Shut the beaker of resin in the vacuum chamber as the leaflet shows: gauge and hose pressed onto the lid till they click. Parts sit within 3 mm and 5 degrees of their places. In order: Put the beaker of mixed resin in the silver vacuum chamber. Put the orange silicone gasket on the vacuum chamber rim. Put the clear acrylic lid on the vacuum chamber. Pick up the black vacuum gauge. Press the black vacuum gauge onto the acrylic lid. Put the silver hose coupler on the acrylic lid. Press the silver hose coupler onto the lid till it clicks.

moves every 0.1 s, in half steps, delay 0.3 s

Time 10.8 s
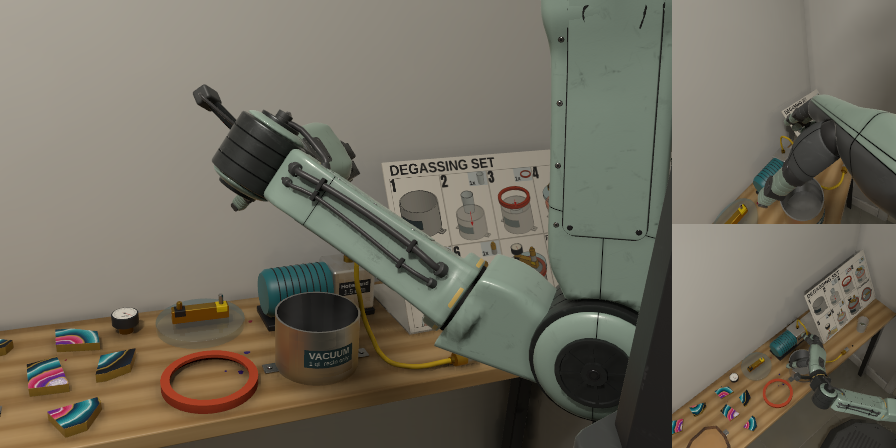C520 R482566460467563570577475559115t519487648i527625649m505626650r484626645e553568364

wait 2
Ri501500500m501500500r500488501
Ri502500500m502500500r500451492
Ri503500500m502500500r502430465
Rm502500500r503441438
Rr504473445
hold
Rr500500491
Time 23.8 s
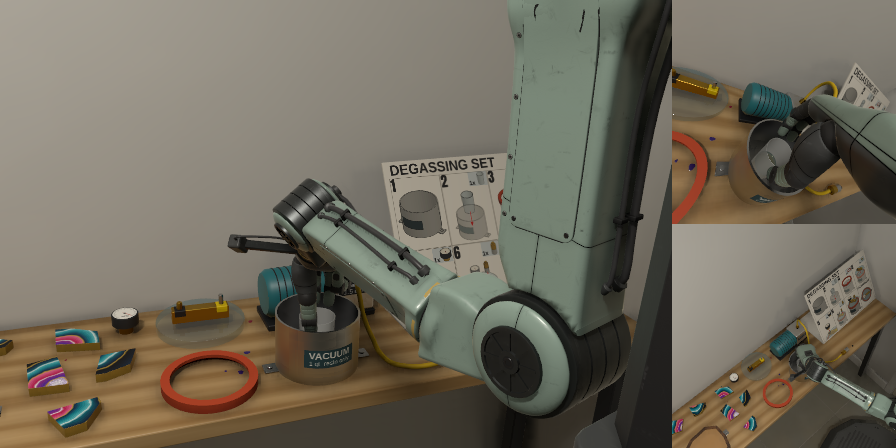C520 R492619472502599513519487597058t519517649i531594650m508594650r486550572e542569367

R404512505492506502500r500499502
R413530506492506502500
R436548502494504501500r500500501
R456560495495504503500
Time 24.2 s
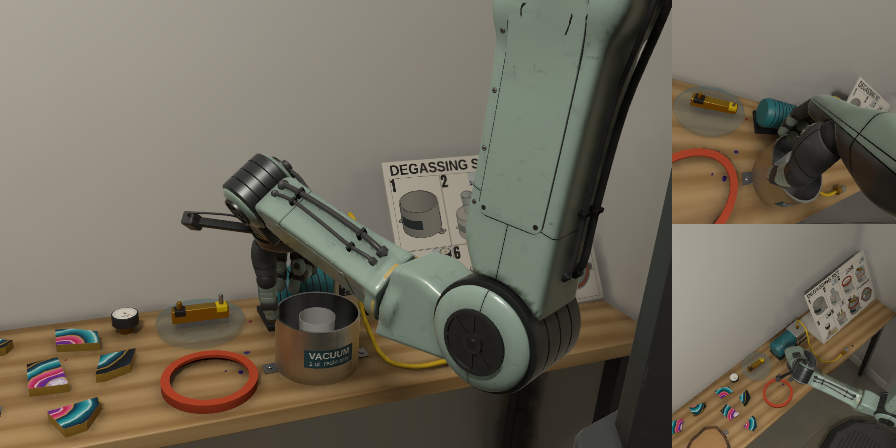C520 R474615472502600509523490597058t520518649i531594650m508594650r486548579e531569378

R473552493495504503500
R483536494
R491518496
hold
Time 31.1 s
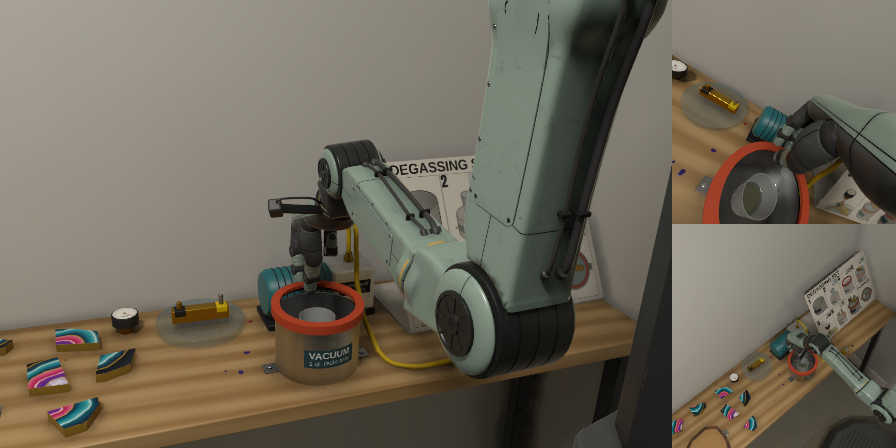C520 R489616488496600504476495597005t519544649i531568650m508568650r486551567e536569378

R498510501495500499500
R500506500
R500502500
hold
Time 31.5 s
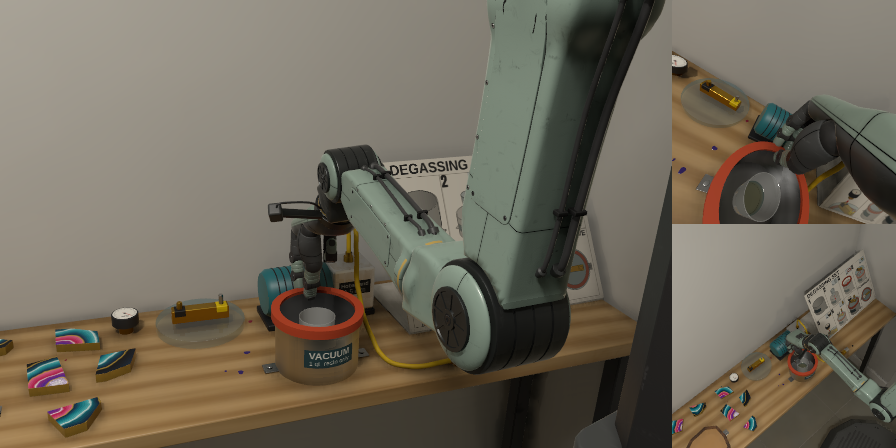C520 R489619488497600501476498597005t519544649i531568650m508568650r486551567e535569379

hold
R500500500t502514496i498492498m500494498
R500498500t500501500i500500501m500499500
Rt500499500i500501500m500501500
hold
Rt500500499i500501499m500501499
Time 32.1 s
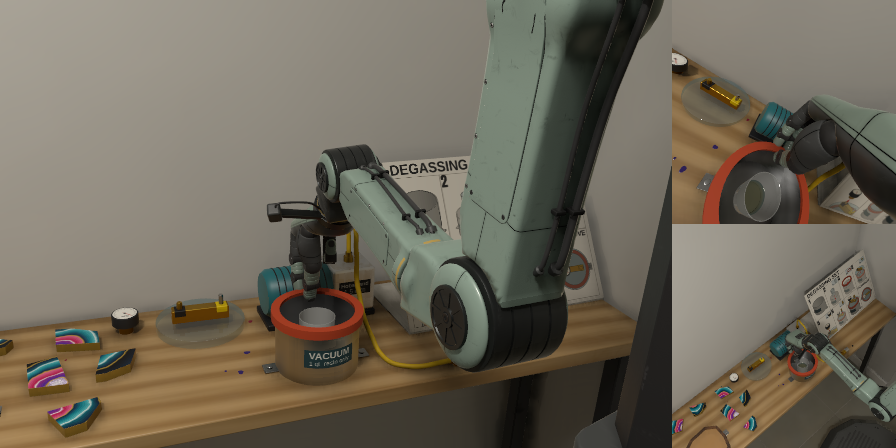C520 R489619488497600501476498597007t519543649i531568651m508569650r486551567e535569380

Rt500500499
Rt500496500i500505500m500505500r500500501
Rt500492499i500509499m500508500r500498506
Rt501491500i500509500m500509501r500497508
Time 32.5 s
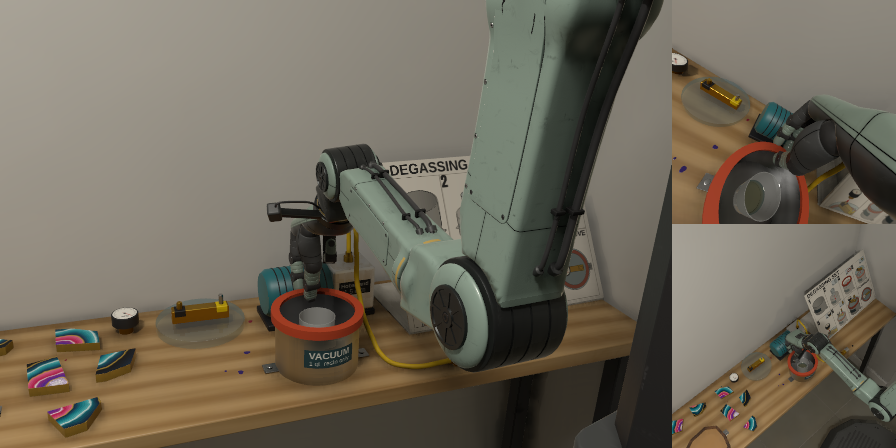C520 R489619488497600501476498597010t519541649i531570650m508570649r486551567e535569380

Rt501495500m500505500r500497508
Ri500502500r500499506
Rr500500504
R500498500t500499500i500501500m500501500r500501503
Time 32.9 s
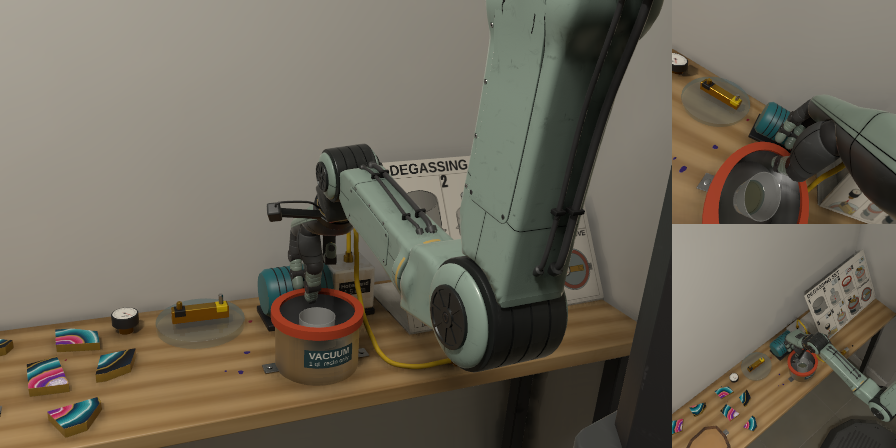C520 R489619488497600501476498597027t519533649i531579650m508579650r487548575e535569380

R500484500t500497500i500503500m500503500
R497468502r500500501
R477464516499498505500
R454470529497498511500
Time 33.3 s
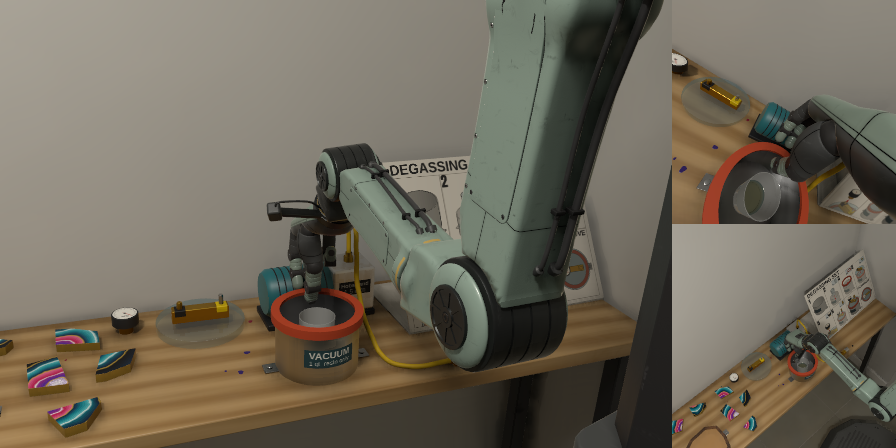C520 R489616488497600501476498597031t519531649i531581650m508581650r487549579e535569380

R433484541496496514500
R420498546497496518500
R413508538498496520500
R410514528498496520500
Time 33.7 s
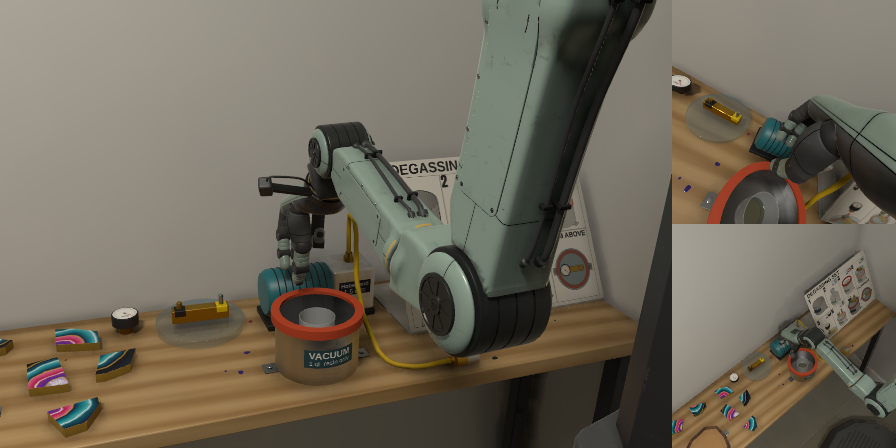C520 R477611495489599499474498596033t519530649i531582650m508582650r487548580e531568388

R410520520496496521500
R414530515496496521500
R429544504498498520500
R447552491498498517500
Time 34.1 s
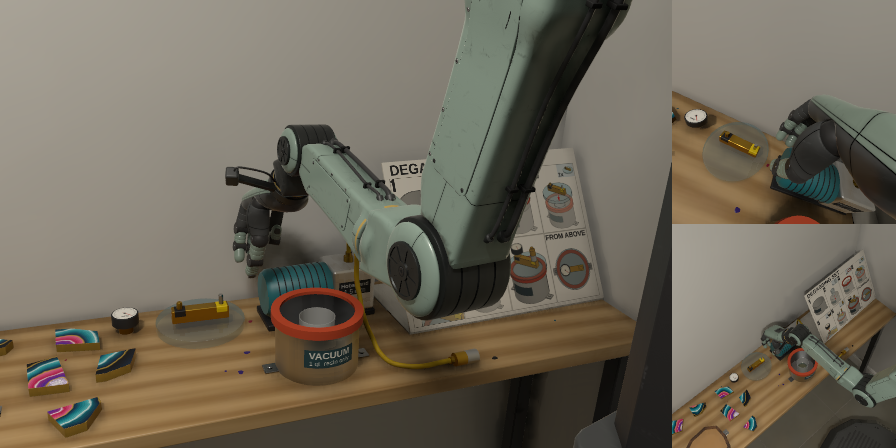C520 R459614500476597495471498596033t519530649i531582650m508582650r487548580e525565399

R465544488498498513500
R480532489501500509500
R492518493
hold
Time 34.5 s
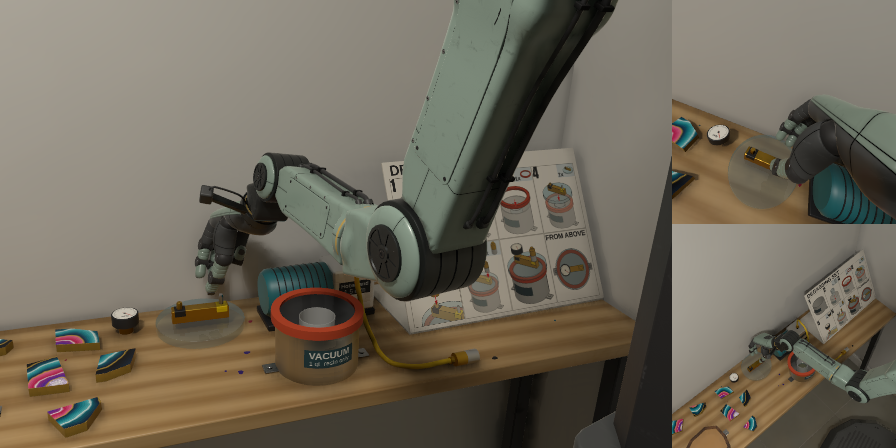C520 R446624499465593491469498595033t519530649i531582650m508582650r487548580e521563402

hold
R500512500
R497524499
R496530500
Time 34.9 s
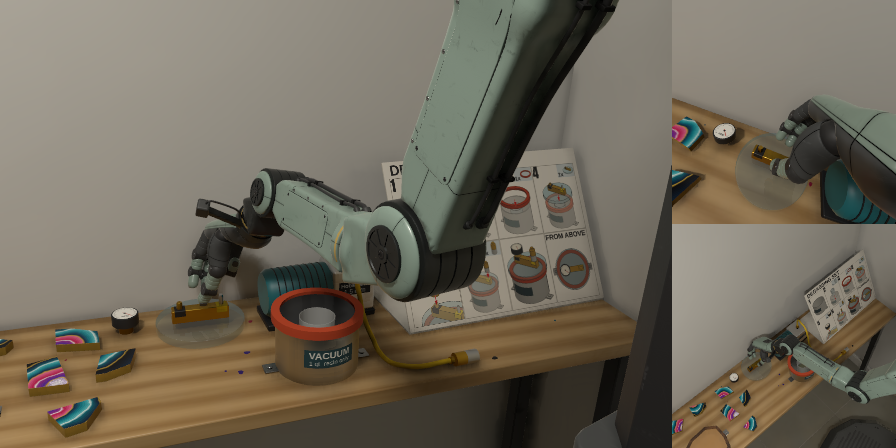C520 R445626498463593492470496595033t519530649i531582650m508582650r487548580e521563401

R496530500
R497528499
R499522498
hold
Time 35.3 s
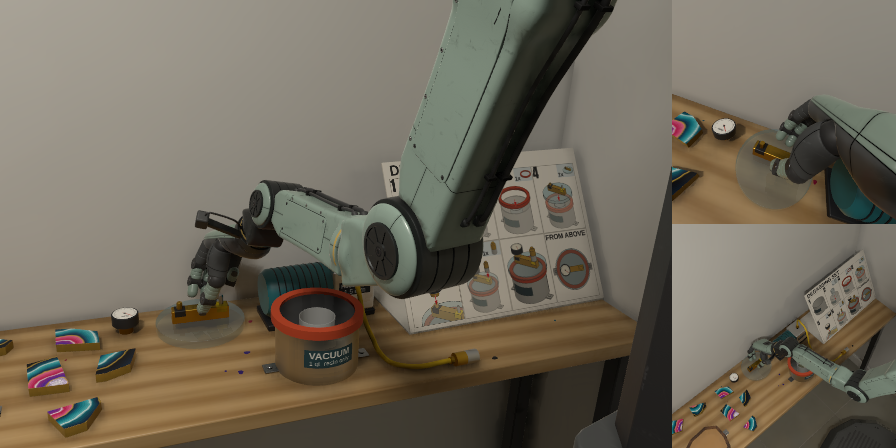C520 R444632498463593492470496595033t519530649i531582650m508582650r487548580e520563403

R500502500
hold
hold
Rt500502500i500498500m500499500
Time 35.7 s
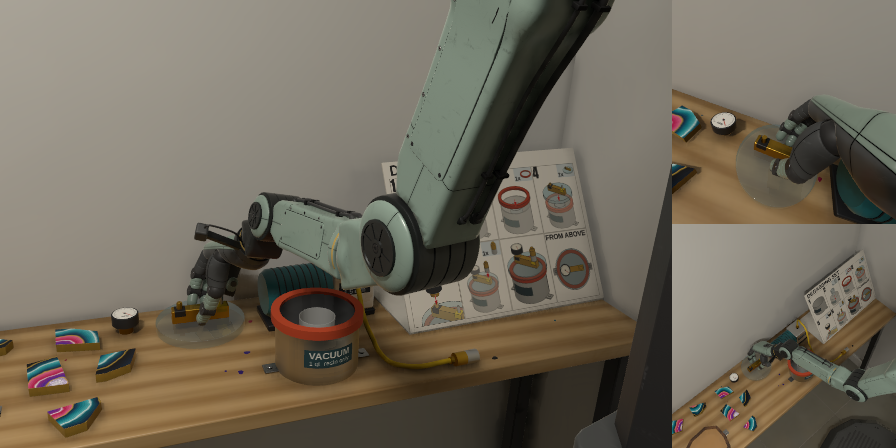C520 R444635498463593492470496595033t519530649i531582650m508582650r487548580e520563403

Rt500506500i500495500m500496500
Ri500495500
Rt500505500i500495500m500496500
Rt500504500i500495500m500495500
Rt500504500i500495500
Rt500504500i500494500m500495500
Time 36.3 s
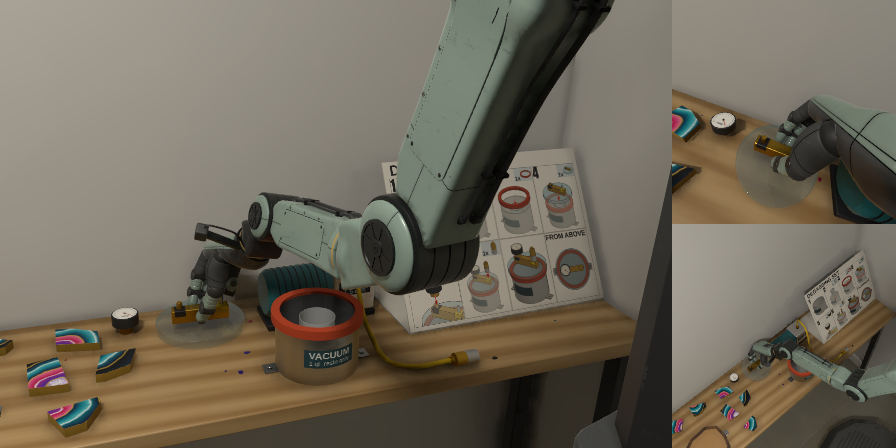C520 R444635498463593492470496595022t520536649i531576650m508578650r487548580e520563403

Rt500499500i500499500m500495500
Rt500501499i499497499m501500500
Rt501515495i498491497m500495497r500500498
Rt503529490i497485495m499489495r500500496
Rt504538484i497480492m499484492
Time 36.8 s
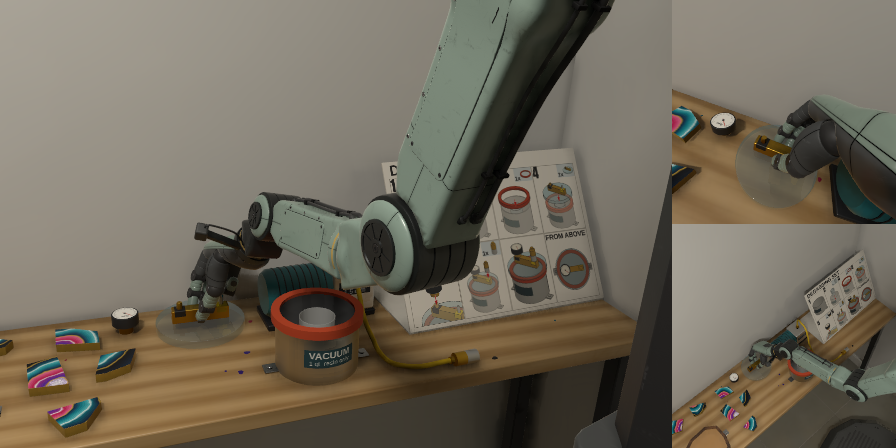C520 R444635498463593492470496595018t520537649i531573650m508574650r487548580e520563403

R500496500r500500496
R500482500t504535485i497480492m499484492r500500497
R500464500r500500497
R499454503r500501497
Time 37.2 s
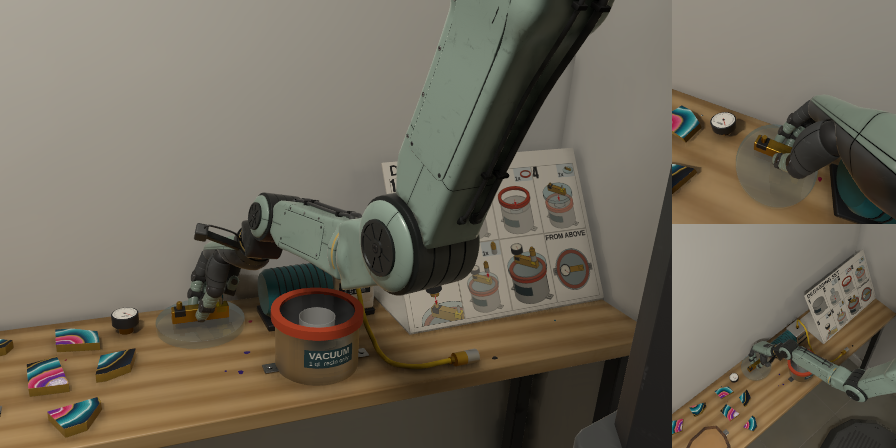C520 R444635498464593492470497595014t519540648i532572650m509573649r487548575e520563403

R501454502
R500470500t506536484r500501497
hold
Rr500501497
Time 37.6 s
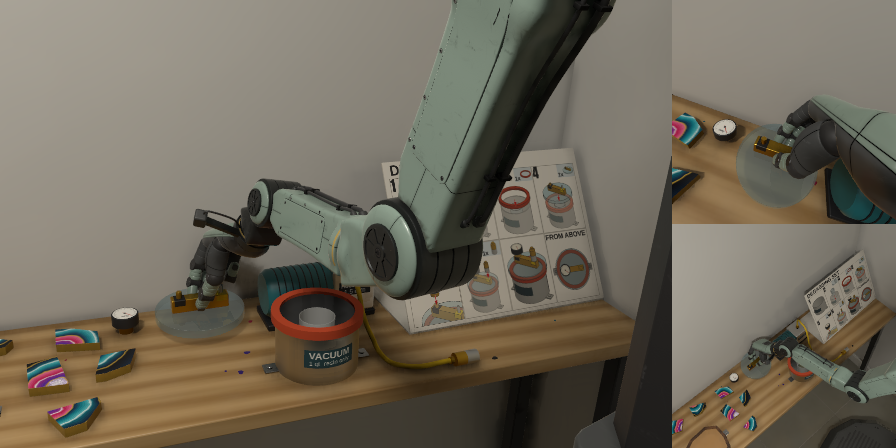C520 R444627498464593492470496595014t519540648i531572650m509573649r487549572e521563402

hold
R502494499
R509482492r500501499
R517468486498500501500
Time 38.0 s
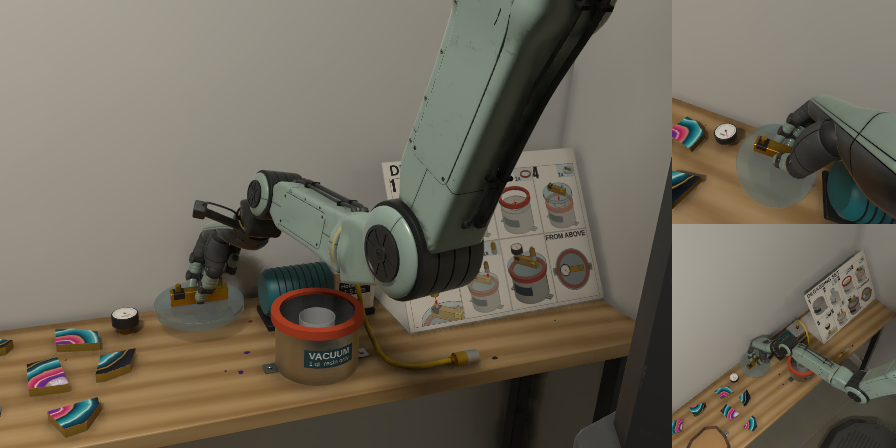C520 R444626498464593492470496595014t519540648i531572650m509573649r487550568e521563402

R524452477
R531438470
R542430464
R550426462
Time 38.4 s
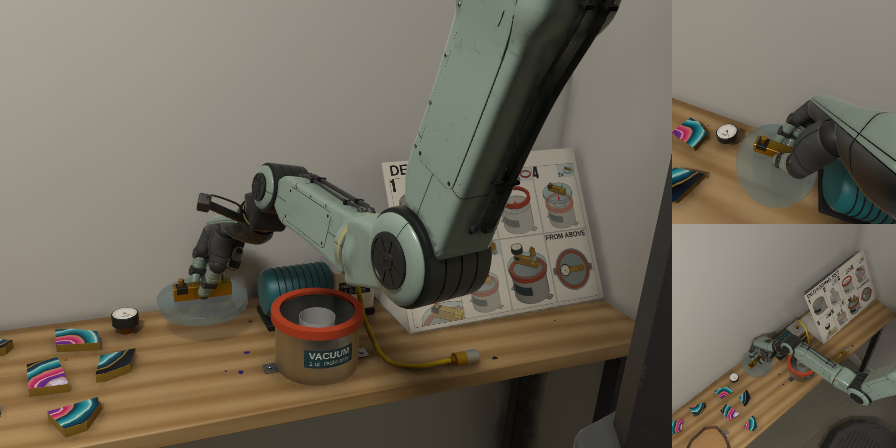C520 R447620495463593492470497595014t519540648i531572650m509573649r487551567e524565398

R560438461497500499500
R574454460
R584474461
R590490464497500499500
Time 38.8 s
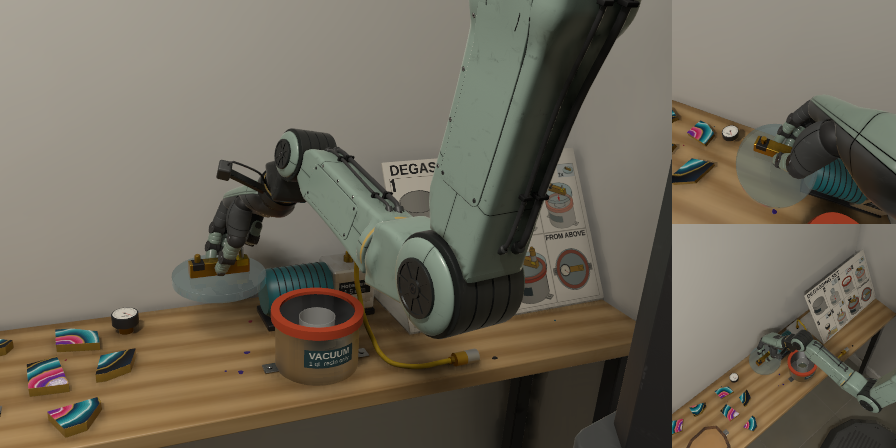C520 R460605486463593492470497595014t519540648i531572650m509573649r487551567e530568388

R592500468
R590506469t507536485m498483492
R582514469
R568518470496500498500
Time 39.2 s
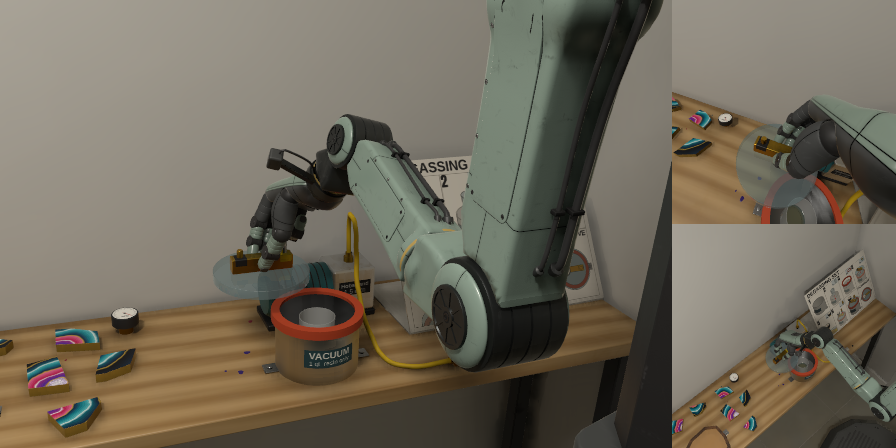C520 R477603480463593491471498596014t519540648i531572650m509573649r487551567e537569377

R549516477
R532514484499500498500
R517508493
R505500497
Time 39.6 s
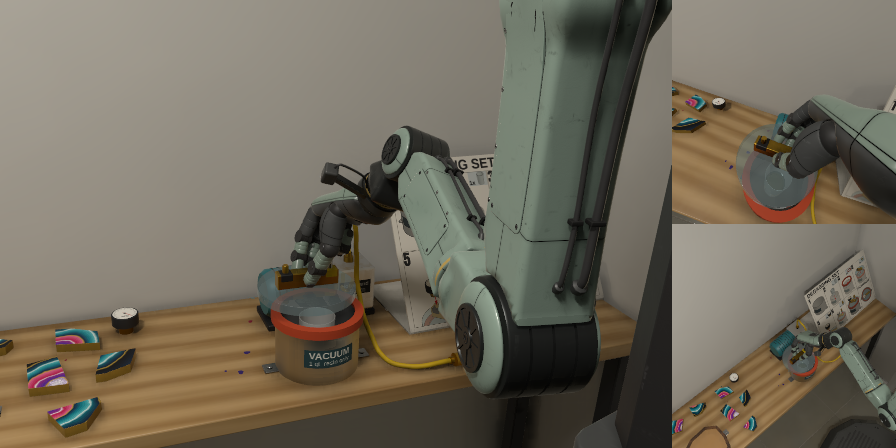C520 R492607474464593490471499596014t519540648i531572650m508573649r487551567e539569368

hold
hold
R503504501500498500500
R503512501500496500500
R500514500
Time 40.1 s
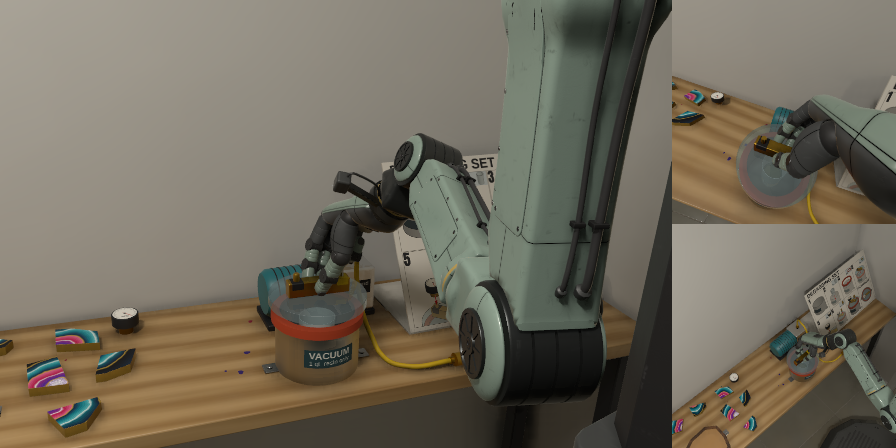C520 R494608473464593490471499596014t519540648i531572650m508573649r487551567e539569366

R500510500
hold
R502498499
hold
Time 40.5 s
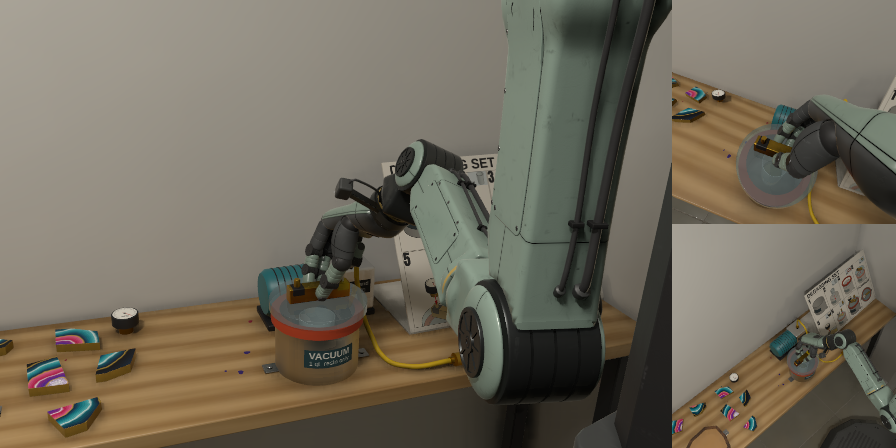C520 R494611473465593489469499595014t519540648i531572650m508573649r487551567e539569367

hold
R500500500t504519494i498490497m500491497
Rt499500500i500499500m500499500
Rt500499500i500501500m500501500
hold
Rt500500499i500501499m500501499
Ri500501500m500501500
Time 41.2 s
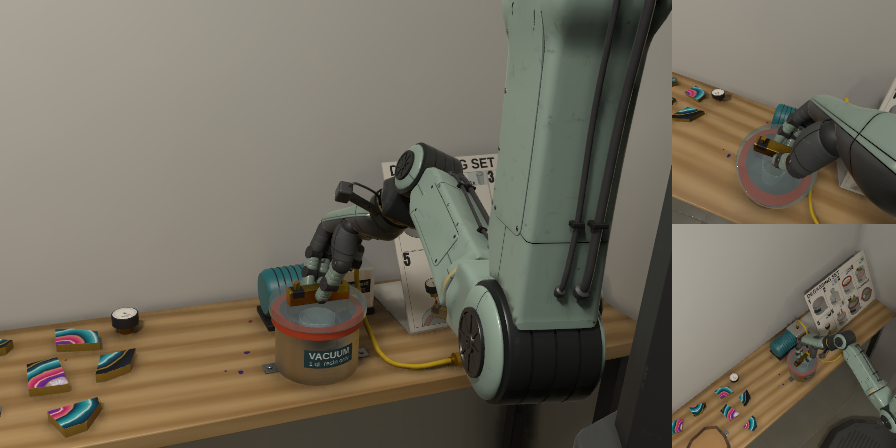C520 R495611473464593489469499595016t519538649i531573650m508574650r487551567e539569367

Rt500496500i500505500m500505500r500500501
Rt501493500i499507500m500509500r500498506
Rm500510500r500499506
Rt500497500i500502500m500504500r500499506
R500496500t500499500i500502500m500501500r500499506
